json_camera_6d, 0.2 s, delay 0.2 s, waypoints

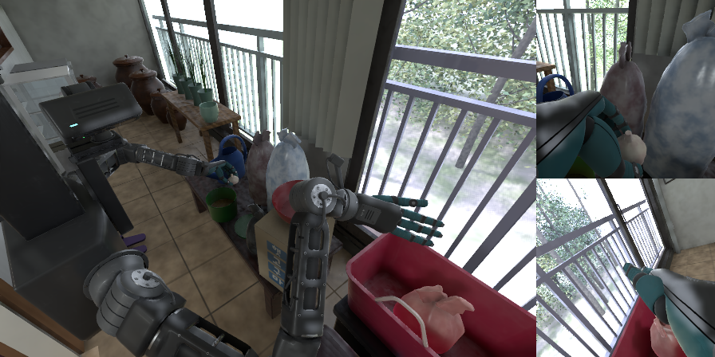R 286 64 562, 62 0 78, 72 40 -57, 28, tips 55 104 75, 27 143 97, 4 150 106, -18 145 97. L -161 0 1100, 65 64 40, -25 68 -69, 39, tips 15 -15 124, 21 -70 125, 3 -69 126, -12 -63 121. Base. Camera 1002, -4 -79 -61
{"right": {"position": [0.286, 0.064, 0.562], "rotation": [0.313, -0.915, -0.252, 0.720, 0.402, -0.566], "gripper": 0.028, "thumb": [0.055, 0.104, 0.075], "index": [0.027, 0.143, 0.097], "middle": [0.004, 0.150, 0.106], "ring": [-0.018, 0.145, 0.097]}, "left": {"position": [-0.161, 0.000, 1.100], "rotation": [0.717, -0.344, -0.606, -0.252, 0.683, -0.686], "gripper": 0.039, "thumb": [0.015, -0.015, 0.124], "index": [0.021, -0.070, 0.125], "middle": [0.003, -0.069, 0.126], "ring": [-0.012, -0.063, 0.121]}, "base": [0.000, 0.000, 0.000]}

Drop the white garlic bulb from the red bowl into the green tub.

{"right": {"position": [0.286, 0.064, 0.562], "rotation": [0.313, -0.916, -0.252, 0.719, 0.402, -0.567], "gripper": 0.028, "thumb": [0.055, 0.104, 0.075], "index": [0.026, 0.144, 0.097], "middle": [0.004, 0.153, 0.102], "ring": [-0.018, 0.145, 0.098]}, "left": {"position": [-0.188, 0.006, 1.149], "rotation": [0.733, -0.380, -0.564, -0.184, 0.688, -0.702], "gripper": 0.024, "thumb": [0.016, -0.029, 0.122], "index": [0.021, -0.063, 0.123], "middle": [0.004, -0.063, 0.124], "ring": [-0.012, -0.063, 0.121]}, "base": [0.000, 0.000, 0.000]}
